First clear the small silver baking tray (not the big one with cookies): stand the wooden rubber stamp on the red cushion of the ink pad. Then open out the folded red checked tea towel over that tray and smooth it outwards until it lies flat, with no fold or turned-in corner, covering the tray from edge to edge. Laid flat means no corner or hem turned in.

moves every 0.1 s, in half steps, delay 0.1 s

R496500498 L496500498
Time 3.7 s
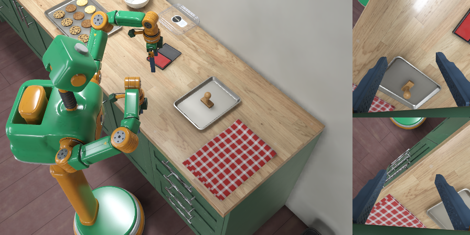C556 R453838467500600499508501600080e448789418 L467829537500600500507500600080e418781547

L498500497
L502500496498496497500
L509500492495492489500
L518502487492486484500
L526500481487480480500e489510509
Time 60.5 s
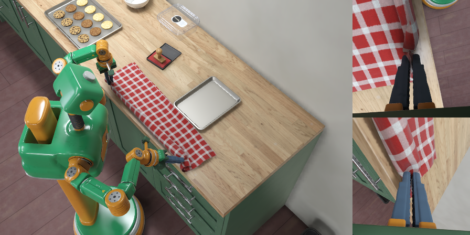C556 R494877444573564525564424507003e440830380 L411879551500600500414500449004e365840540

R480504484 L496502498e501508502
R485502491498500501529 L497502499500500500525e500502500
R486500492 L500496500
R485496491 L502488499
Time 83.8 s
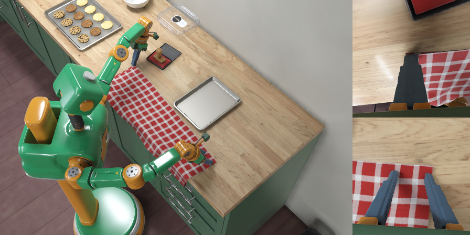C556 R521883451542586530555503416044e452835408 L436882582470593480557500418000e426832552

R499506498
hold
R502506492
R506506487
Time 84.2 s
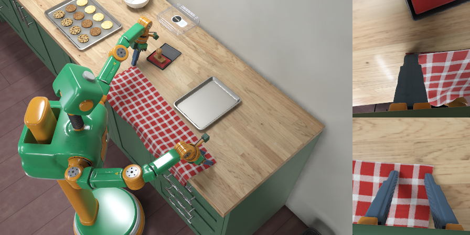C556 R522883451542585531555503416044e452836407 L436882582471593479557500418000e426832552

R508506483
R512506481
R511506479
R509506480
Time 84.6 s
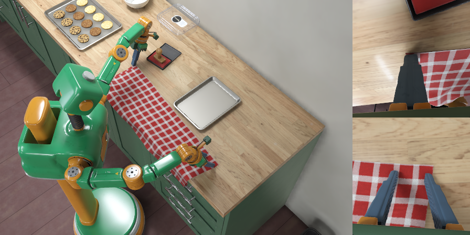C556 R523883448542585531555503416044e452836408 L436882582471593479557500418000e426832552

R512506481
R511506484
R505506490
hold
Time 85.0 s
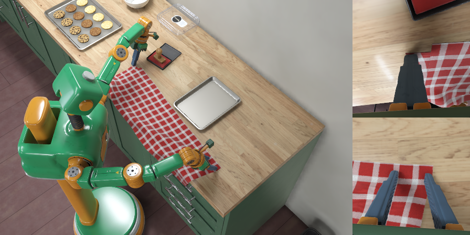C556 R526883444542585531555503416044e453837410 L436882582471593479557500418000e426832552

hold
hold
hold
R502506492502500499500
R504506483502500496500
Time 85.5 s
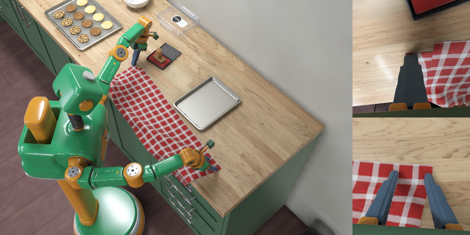C556 R526883443543585531555503416044e452837409 L436882582471593479557500418000e426832552

R506506480504502495500
R507506477504502495500
R508506476503500493500
R507506477505500492500
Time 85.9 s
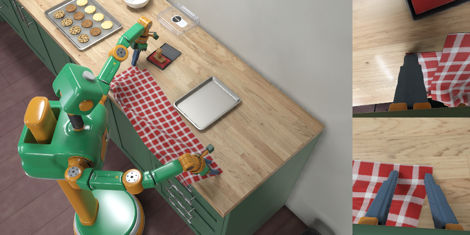C556 R528883440547582533554503416044e452838404 L436882582471593479557500418000e426832552

R507506477506500494500
R508506479504500495500
R503506486
hold
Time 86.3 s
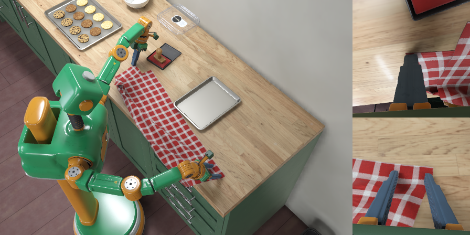C556 R529883436551578536555502416044e451839398 L436882582471593480557500418000e426832552

hold
hold
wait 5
R499506498497502499500
R499506498496502498490
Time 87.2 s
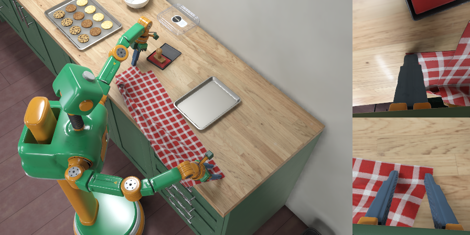C556 R529883435551578536555502416044e451839397 L436882582471593480557500418000e426832552

R497506499497502499490
R493506504498502501490 L500502500502500499510
R493504507498500501490 L501492497502502496500
R492504505498500501490 L503484493505502492513
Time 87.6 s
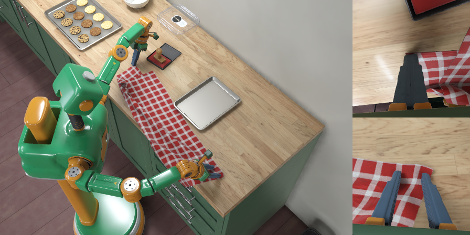C556 R529883436553578533553500416034e450839396 L436882582471593480557500418008e426832552

R492504505501500502490 L511480484509504487500e446468508
R490504504 L518478477511504484509e447468505
R490504504 L528480469512506481500e446468496
R490504504498500501490 L537488461514506477510e451466493
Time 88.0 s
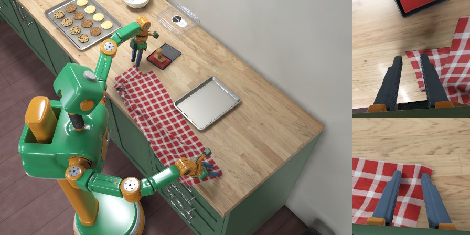C556 R528883437553578533554500416024e450838395 L440878579480597488555501416030e412823553

R490504506498500501490 L543494456515506474500
R490504506500498500493 L547496454515506472510
R493504504500498500493 L547494454514506470500
R496502500501500502500 L548492456514506470506
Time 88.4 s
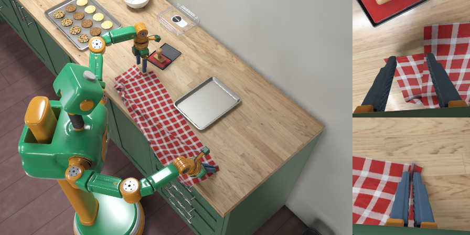C556 R527883439553578533554499416005e450838394 L448877571496600499552501414050e404819552

R496502500501500502495 L544492461512506474500
R497500502 L537494465510506478500
R496496500 L526496477507504484500
R496492500 L510498489
